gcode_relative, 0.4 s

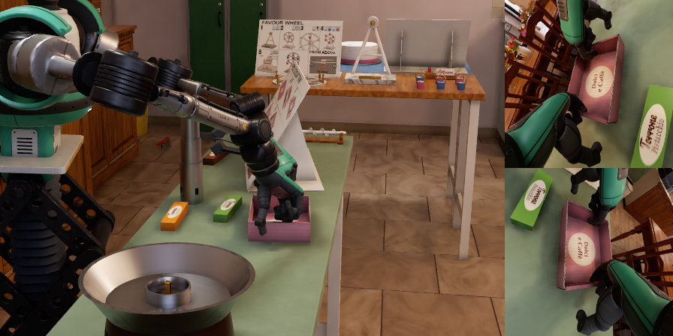R 493 -210 879, -5 -32 -95, 68 69 -26, 38, tips 15 8 117, 15 80 118, 6 42 72, -10 40 66, -22 39 60. L 507 1 879, 2 24 -97, -61 77 18, 44, tips 16 -8 117, 13 -86 118, 5 -48 78, -10 -40 66, -22 -39 60. Camera 352 -1726 1454, 6 96 -28, 100 -6 0

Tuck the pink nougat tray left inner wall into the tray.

T1 G91 G1 X-0.4 Y3.5 Z4.6 A2.7 B-2.5 C0.9 S39.1
T1 M100 (index) -0.4 3.4 -0.2
T1 M100 (middle) 0.1 0.8 1.2
T2 G91 G1 X-3.4 Y-7.8 Z5.2 A-1.7 B-1.4 C-0.1 S29.6
T2 M100 (middle) 0.5 2.6 -2.3
